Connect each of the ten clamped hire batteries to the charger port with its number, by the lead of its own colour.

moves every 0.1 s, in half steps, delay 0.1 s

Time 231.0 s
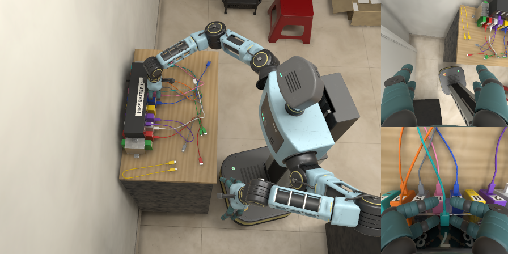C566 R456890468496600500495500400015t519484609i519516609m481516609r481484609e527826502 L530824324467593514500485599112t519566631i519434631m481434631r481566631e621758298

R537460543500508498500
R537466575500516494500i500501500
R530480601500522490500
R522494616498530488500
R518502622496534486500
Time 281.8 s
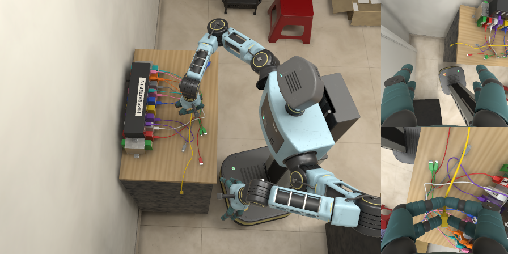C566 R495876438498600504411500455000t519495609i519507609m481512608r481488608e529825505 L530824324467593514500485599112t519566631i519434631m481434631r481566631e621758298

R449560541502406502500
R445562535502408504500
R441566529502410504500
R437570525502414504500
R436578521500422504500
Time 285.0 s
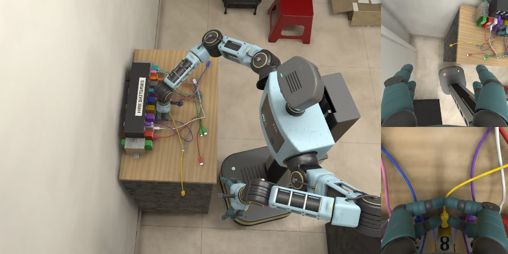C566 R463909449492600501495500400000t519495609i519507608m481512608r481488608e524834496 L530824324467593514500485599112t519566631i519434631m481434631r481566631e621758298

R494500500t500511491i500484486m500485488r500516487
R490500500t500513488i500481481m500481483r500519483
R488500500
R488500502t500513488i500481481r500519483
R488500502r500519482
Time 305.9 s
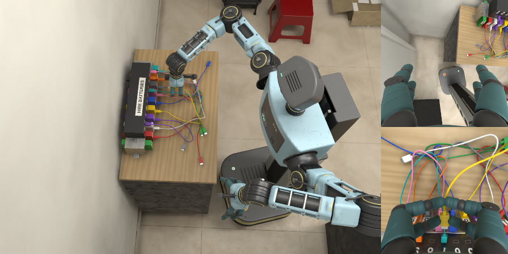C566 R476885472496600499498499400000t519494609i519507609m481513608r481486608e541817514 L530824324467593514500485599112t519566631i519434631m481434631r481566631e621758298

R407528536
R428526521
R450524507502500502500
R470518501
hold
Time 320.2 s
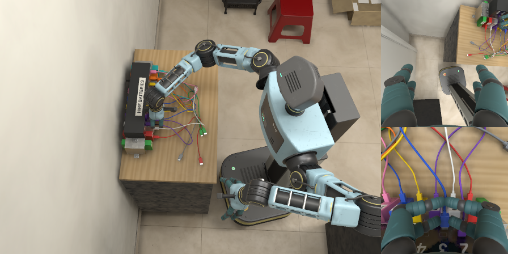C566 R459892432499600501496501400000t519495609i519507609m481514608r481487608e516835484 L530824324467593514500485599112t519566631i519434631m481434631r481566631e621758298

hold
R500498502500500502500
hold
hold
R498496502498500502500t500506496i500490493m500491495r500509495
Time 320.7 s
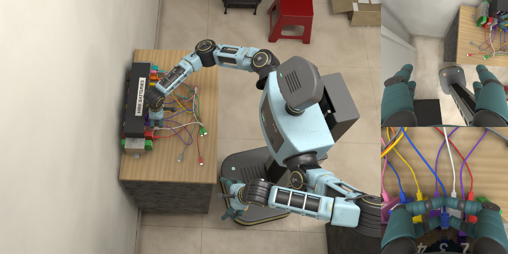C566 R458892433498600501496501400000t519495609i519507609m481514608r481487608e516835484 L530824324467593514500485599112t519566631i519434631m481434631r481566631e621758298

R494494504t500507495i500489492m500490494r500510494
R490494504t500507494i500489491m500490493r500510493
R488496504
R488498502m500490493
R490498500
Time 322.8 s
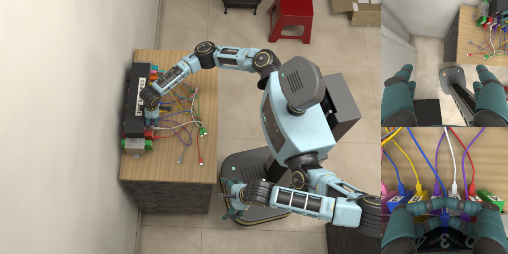C566 R453892433496600500495500400000t519496608i519506608m481513607r481487607e514835481 L530824324467593514500485599112t519566631i519434631m481434631r481566631e621758298

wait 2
R494500502
R498500502t500508493i500486487m500485489r500515488
R500498500t500498498i500497496m500494497r500507496
R502498500t500491501i500507500m500501501r500499501
R504498500t500489502i500510502m500503502r500498502
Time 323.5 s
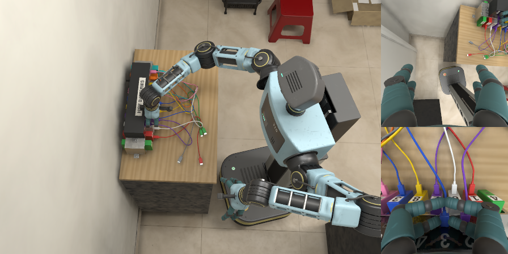C566 R453891433496600500495500400000t519492607i519507607m481514608r481486608e515834482 L530824324467593514500485599112t519566631i519434631m481434631r481566631e621758298

Rt500490502i500510502r500498501
R504498500t500496501i500505502
R506494500i500502500
R514484500t500501500m500502502
R524472502i500499500m500501501
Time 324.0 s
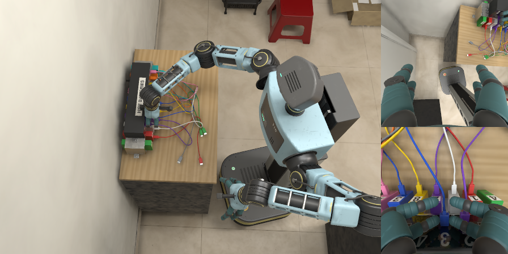C566 R454890433496600500495500400016t519484609i519516609m481516609r481484609e515834483 L530824324467593514500485599112t519566631i519434631m481434631r481566631e621758298

R542464511498512498500t500502499i500496498m500497498r500504498
R558464523496526494500t500504498i500493497m500493496r500507496
R567474535494546492500t500501500i500500501m500499500r500501500
R569486543490562488500i500502501
R567496549488572488500r500497502
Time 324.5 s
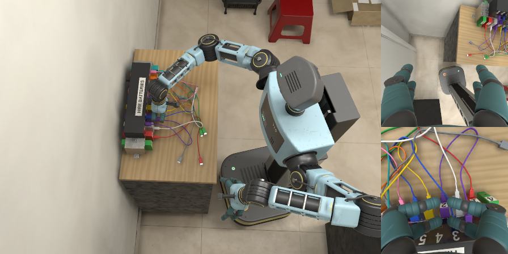C566 R465884438499600497472497404010t519486609i519513609m481513608r481487608e521833493 L530824324467593514500485599112t519566631i519434631m481434631r481566631e621758298

R563502549486578488500
R561504549484580488500e561474569
R559504547482582490500
R559506545482584492500
R557510545480584494500
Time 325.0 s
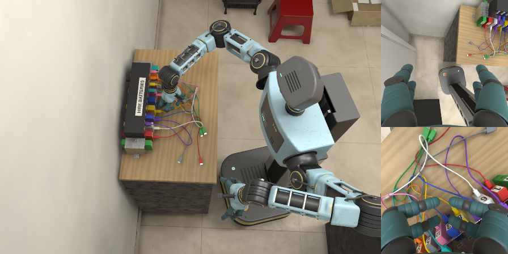C566 R478885448501599485423491437012t519486609i519514609m481514609r481486609e535827508 L530824324467593514500485599112t519566631i519434631m481434631r481566631e621758298

R557516543480582498500
R557522543480582500500
R557530541482580502500
R555536541482578504500
R553542539484572504500
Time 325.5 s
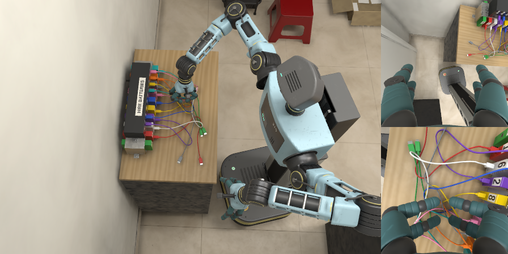C566 R490891457487596474401485494012t519486609i519514609m481514609r481486609e550810518 L530824324467593514500485599112t519566631i519434631m481434631r481566631e621758298

R551544537488562506500
R543538531490544504500
R536530523494526502500
R522518512
R512508504500506500500
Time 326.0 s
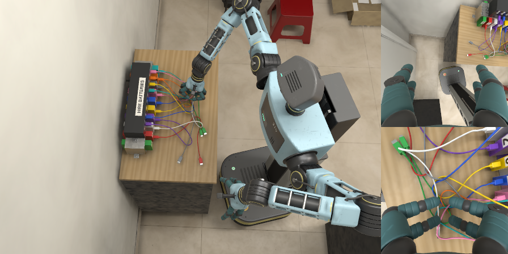C566 R498898463476593473405483526012t519486609i519514609m481514609r481486609e556801519 L530824324467593514500485599112t519566631i519434631m481434631r481566631e621758298

R504502502500502500500
hold
hold
hold
R500506490
R498518480
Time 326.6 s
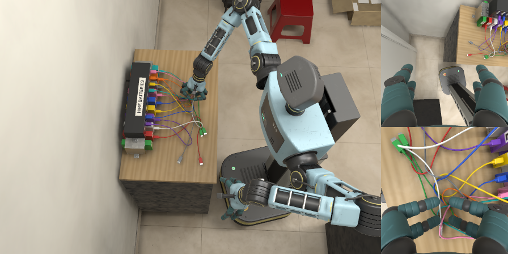C566 R498899464476594474405484527012t519486609i519514609m481514609r481486609e555801519 L530824324467593514500485599112t519566631i519434631m481434631r481566631e621758298

R499534470
R499546468
R501548474
R500544484
R502534492
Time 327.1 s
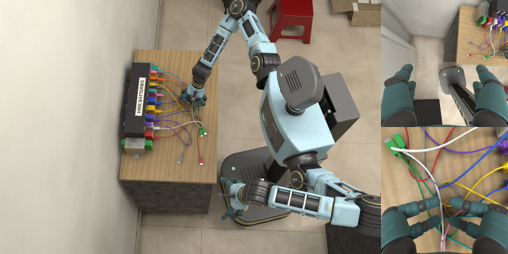C566 R497907458477594474405484527012t519486609i519514609m481514609r481486609e551811518 L530824324467593514500485599112t519566631i519434631m481434631r481566631e621758298

R502524498502500502500
R502514500
hold
R502500500500500500500
hold
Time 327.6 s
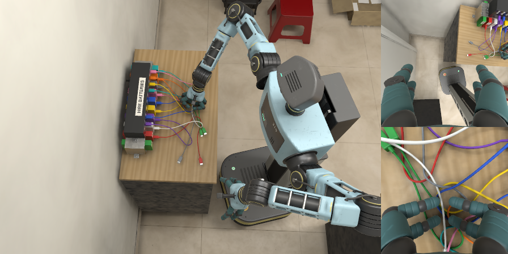C566 R497911458476594474405483527012t519486609i519514609m481514609r481486609e551814518 L530824324467593514500485599112t519566631i519434631m481434631r481566631e621758298

R502498500t500505500i500495500m500495500r500505500
hold
Rt500505500i500495500m500495500r500505500
Rt500505500i500495500m500495500r500505500
Rt500505500i500495500m500495500r500505500
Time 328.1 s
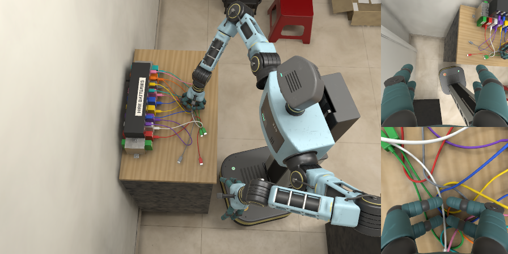C566 R497911458476594474405483527002t519491609i519510609m481509609r481490609e551814518 L530824324467593514500485599112t519566631i519434631m481434631r481566631e621758298

Rt500505500i500495500m500495500r500505500
Rt500505500i500495500m500496499r500506499
Rt500506499i500494499m500499498r500501498
Rt500505499i500494499m500499498r500501498
Rt500502498i500497497m500496497r500504497
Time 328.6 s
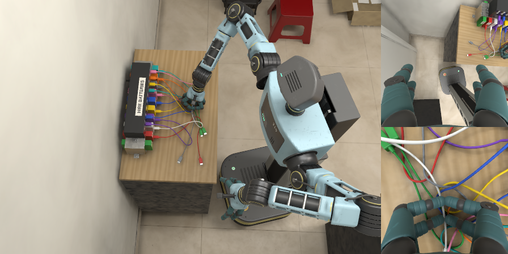C566 R497911458476594474405483527000t519496611i519507612m481509611r481492611e551814518 L530824324467593514500485599112t519566631i519434631m481434631r481566631e621758298

Rt500504496i500494495m500493496r500507496
Rt500506494i500491492m500491494r500509494
Rm500490494r500509494
Rm500491494r500509494
hold
R510498500502502498500
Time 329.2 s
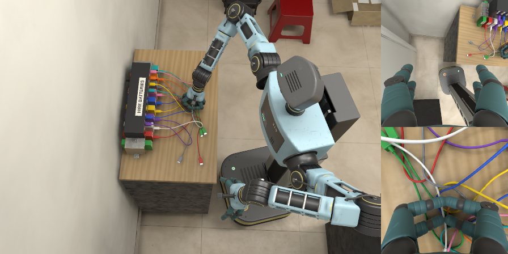C566 R497911458476594474405483527000t519496610i519507610m481508610r481493610e551814518 L530824324467593514500485599112t519566631i519434631m481434631r481566631e621758298

R522496502502502496500
R536494507506504492500
R546494513508506486500
R548496523510508482500
R545498529510510480500
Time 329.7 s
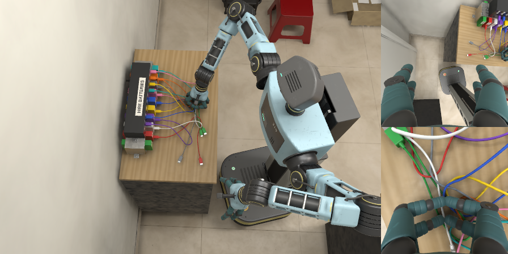C566 R504911460482596479405489529000t519496610i519507610m481508610r481493610e552811518 L530824324467593514500485599112t519566631i519434631m481434631r481566631e621758298

R539502537510510480500
R531508541510508480500
R521512540508506484500
R513512536506506488500
R507508526504504492500
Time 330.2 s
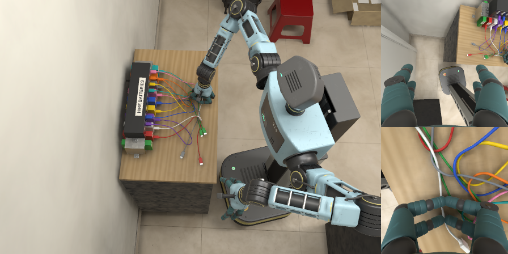C566 R510912468493599486406499535000t519496610i519507610m481508610r481493610e553808519 L530824324467593514500485599112t519566631i519434631m481434631r481566631e621758298

hold
hold
hold
hold
hold
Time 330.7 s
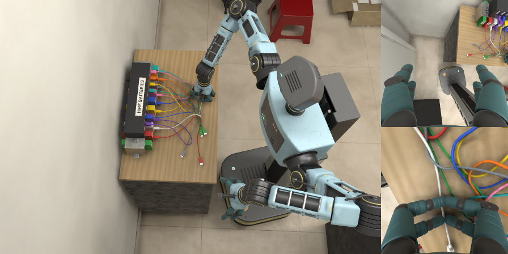C566 R511913470495599487407500536000t519496610i519507610m481508610r481493610e553808519 L530824324467593514500485599112t519566631i519434631m481434631r481566631e621758298

hold
hold
hold
hold
hold
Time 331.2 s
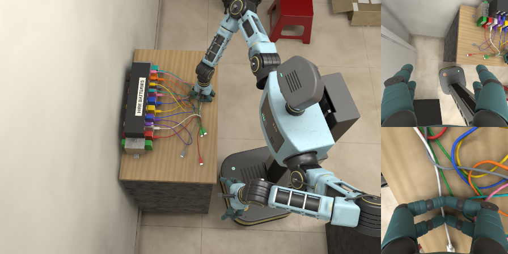C566 R511913470495599487407500536000t519496610i519507610m481508610r481493610e553808519 L530824324467593514500485599112t519566631i519434631m481434631r481566631e621758298

hold
hold
hold
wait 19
Rt500505496i500492494
Rt500500497i500497496m500496496r500504496
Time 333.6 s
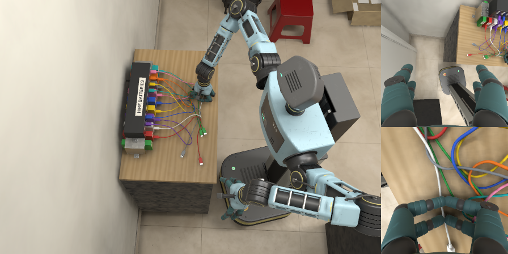C566 R511913470495599487407500536000t519496610i519507610m481508610r481493610e553808519 L530824324467593514500485599112t519566631i519434631m481434631r481566631e621758298

Rt500493499i500504498m500503498r500497498
Rt500490499i500508499m500507499r500493499
Rt500492500m500507499r500493499
hold
Rm500502500r500498500
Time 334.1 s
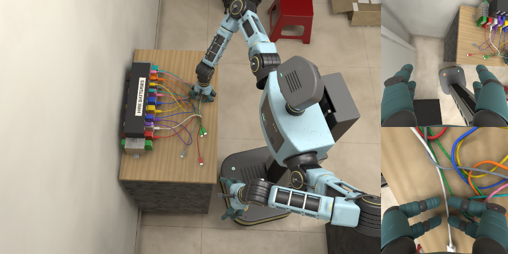C566 R511913470495599487407500536012t519486609i519514609m481514609r481486609e553808519 L530824324467593514500485599112t519566631i519434631m481434631r481566631e621758298

hold
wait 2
R502498500
R502492500
R502484500
R502474500
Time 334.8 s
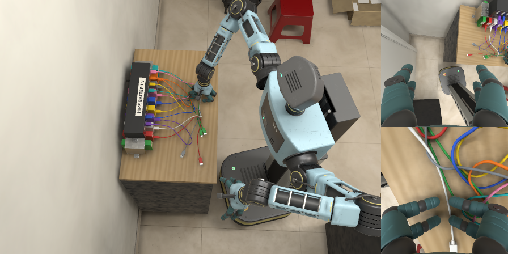C566 R511912470495599487407500536013t519486609i519515609m481515609r481486609e553807519 L530824324467593514500485599112t519566631i519434631m481434631r481566631e621758298

R504460504t500497500i500502500m500502500r500497500
R506442516502496498500
R509434536506492498500t500498500i500502500r500498500e532436501
R517446564512486496500
R524468587516484494500
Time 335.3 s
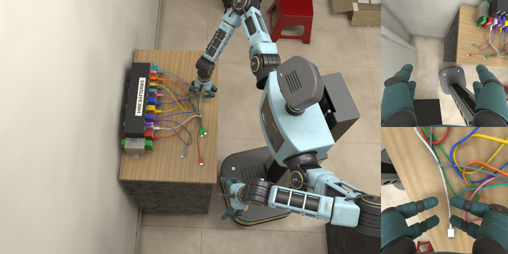C566 R512902474496599489406500533017t519483609i519516609m481517609r481483609e558796519 L530824324467593514500485599112t519566631i519434631m481434631r481566631e621758298

R526486595516484494500
R524494591514486496500
R519498572510490496500
R513500552508494498500
R509500530
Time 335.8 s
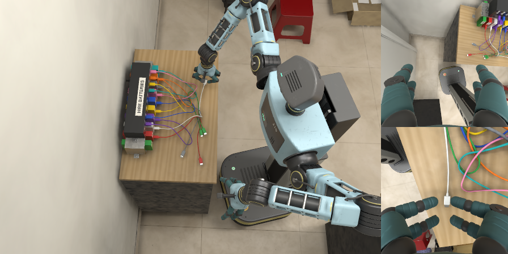C566 R516899492500600499403500523018t519483609i519517609m481517609r481483609e562788517 L530824325467593514500485599112t519566631i519434631m481434631r481566631e621758298

hold
hold
hold
R496510490500502500500
R490524480500504500500
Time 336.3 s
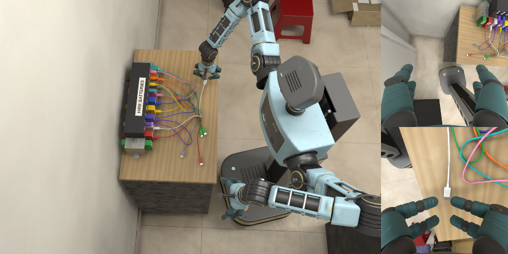C566 R517900495500600500403500522018t519483609i519517609m481517609r481483609e562788517 L530824324467593514500485599112t519566631i519434631m481434631r481566631e621758298

R485546470500508500500
R481562464500512500500
R485566470
R492560482500506502500
R498544492
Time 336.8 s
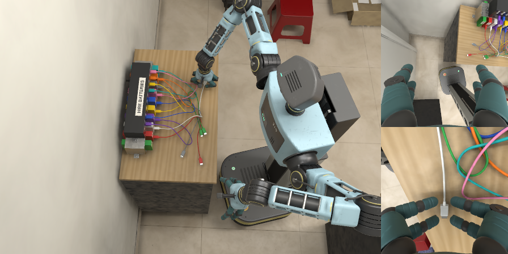C566 R513912489501600500404501528018t519483609i519517609m481517609r481483609e556801519 L530824325467593514500485599112t519566631i519434631m481434631r481566631e621758298

R502530496
R504516498
Rt500505500i500495500m500495500r500505500
Rt500504501i500496501m500496501r500504501
Rt500504501i500496501m500496501r500504501
